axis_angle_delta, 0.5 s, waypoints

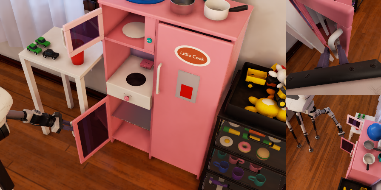R 720 78 400, 53 -62 -58, -77 -64 -1, 24. Camera -172 -802 1833, 64 31 -70, 45 -89 2

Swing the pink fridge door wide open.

position: -3.6 4.0 0.6; rotation: 0.03 -0.02 1.00 1.6
